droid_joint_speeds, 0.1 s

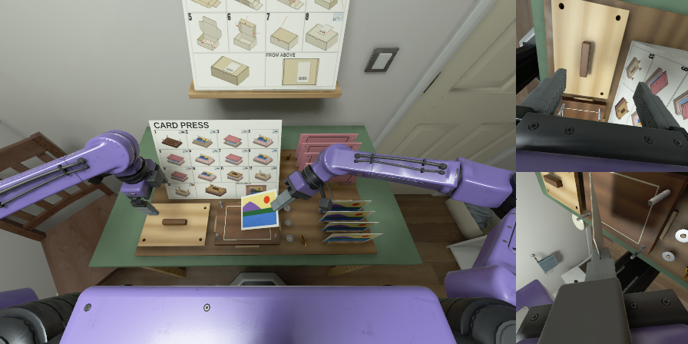R joints 89 56 70 119 -36 -56 35, 350 -54 159, -31 68 -66, 18 -64 -75, 0. L joints 101 83 73 132 -62 -102 -10, 375 299 177, 0 0 -100, 100 0 0, 94. Torso joints 821. Base. Head 0 57. Camera 120 0 703, 54 0 -84, 0 -100 0

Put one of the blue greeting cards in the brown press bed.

[-0.33, -0.38, 0.04, -0.43, 0.41, -0.06, -0.21, 1.00, 0.00, 0.00, 0.00, 0.01, 0.00, -0.01, 0.01, 0.00, 0.000, 0.000, 0.000, 0.00, 0.00, 0.00]
